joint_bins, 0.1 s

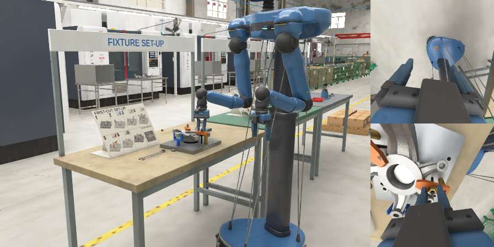R joints 6 -16 124 0 -107 122, 327 -242 970, 0 0 -100, -79 61 0, 26. L joints 4 -31 141 0 -110 -4, 235 226 1013, 0 0 -100, 0 -100 0, 94. Torso joints 828. Base. Camera 1338 1571 1432, -43 -88 -20, -90 44 -1

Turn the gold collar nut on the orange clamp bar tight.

128 129 127 128 126 83 71 128 128 128 128 128 128 255 128 128 128 128
